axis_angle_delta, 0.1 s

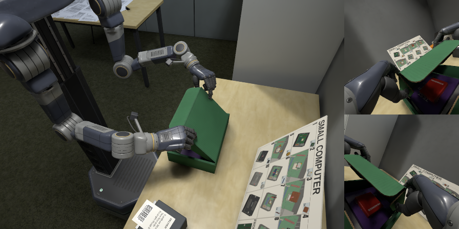R 523 -116 157, 36 47 -81, 77 34 54, 19, tips 13 24 124, 15 72 125, 7 44 72, -10 41 64, -22 39 58. L 524 117 158, 34 -47 -81, -78 35 -53, 21, tips 15 -21 124, 16 -71 125, 7 -44 74, -10 -40 66, -21 -39 60. Base. Camera 688 -553 786, -30 62 -73, 93 35 -9

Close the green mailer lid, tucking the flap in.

right position: 0.1 -0.2 0.0; rotation: -0.59 0.01 0.81 6.2; gripper: 2.1; thumb: 0.0 -0.2 0.0; index: 0.0 0.2 0.0; middle: 0.0 0.0 -0.2; ring: 0.0 0.0 -0.1; little: 0.0 0.0 0.0
left position: 0.1 0.9 0.9; rotation: 0.46 0.64 -0.61 8.2; gripper: 2.5; thumb: 0.0 0.3 0.0; index: 0.0 -0.4 0.0; middle: 0.0 0.0 0.0; ring: 0.0 0.0 0.0; little: 0.0 0.0 -0.1
base: 0.0 0.0 0.0
